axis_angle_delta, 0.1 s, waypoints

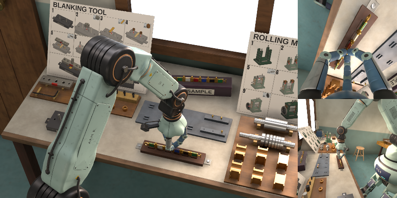R 374 -227 851, 0 1 -100, 99 -14 0, 1, tips 0 -10 146, 7 4 146, -7 3 146. Camera -641 -396 2171, 67 16 -73, 18 -98 -5

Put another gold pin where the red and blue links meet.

position: 0.0 0.0 -0.2; gripper: 0.0; thumb: 0.0 1.0 -0.5; index: -1.1 -0.7 -0.7; middle: 1.0 -0.5 -0.6
